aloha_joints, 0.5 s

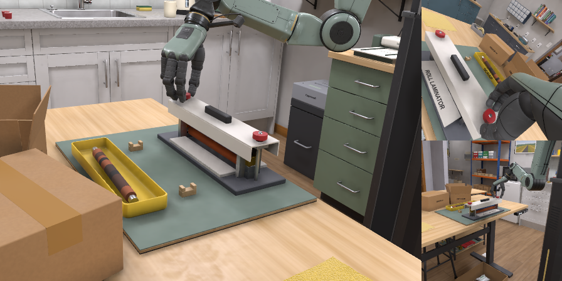R joints 14 8 100 32 -89 -58, 566 -3 127, 1 0 -100, 66 76 0, 37, tips 20 28 149, 31 84 150, 8 84 150, -13 49 80. Torso joints 769. Base. Camera 714 1079 421, -19 -91 -36, -98 18 5
[0.251, 0.145, 1.744, 0.567, -1.558, -1.020, 0.32, 0.020, 0.028, 0.149, 0.031, 0.084, 0.150, 0.008, 0.084, 0.150, -0.013, 0.049, 0.080, 0.769, 0.000, 0.000, 0.000]

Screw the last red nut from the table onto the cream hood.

[0.240, 0.374, 1.419, 0.663, -1.913, -1.662, 0.19, 0.019, 0.035, 0.149, 0.031, 0.075, 0.150, 0.008, 0.076, 0.150, -0.013, 0.049, 0.079, 0.769, 0.000, 0.000, 0.000]
